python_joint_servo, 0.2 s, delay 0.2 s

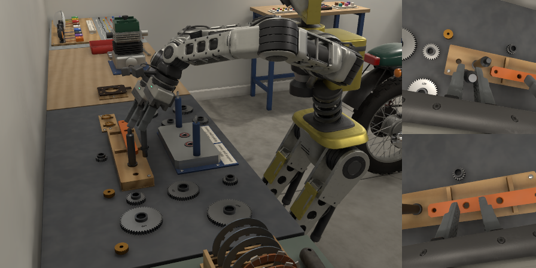R joints 84 18 -87 82 -124 74 63, 598 -38 104, 54 5 -84, 8 -100 0, 33. L joints 117 28 -121 91 -95 58 67, 582 135 164, 50 1 -86, 2 -100 0, 16. Torso joints 373. Base. Camera 710 1248 648, -23 -88 -42, -97 26 -1
right.servo_j([1.475, 0.319, -1.524, 1.426, -2.170, 1.284, 1.101])
right.gripper.move(0.033)
left.servo_j([2.040, 0.485, -2.112, 1.594, -1.650, 1.013, 1.162])
left.gripper.move(0.016)
torso.move(0.373)
base.move(0.000, 0.000, 0.000)

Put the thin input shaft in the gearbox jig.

right.servo_j([1.458, 0.216, -1.495, 1.008, -2.112, 1.094, 0.798])
left.servo_j([2.101, 0.445, -2.089, 1.833, -1.717, 1.086, 1.447])
left.gripper.move(0.000)
